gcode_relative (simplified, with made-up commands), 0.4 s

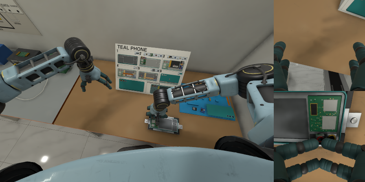R 329 -150 18, 2 -6 -100, 26 96 -5, 3, tips 19 -8 109, 19 10 110, -19 6 108, -19 -7 108. L 461 160 189, 0 0 -100, 0 -100 0, 112, tips 19 66 131, 19 -66 131, -19 -66 131, -19 66 131. Base. Camera 121 -8 666, 51 -6 -86, -11 -99 0

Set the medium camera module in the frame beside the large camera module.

T1 G91 G1 X2.2 Y0.6 Z-4.5 A0.0 B-0.5 C-0.5 S0.0
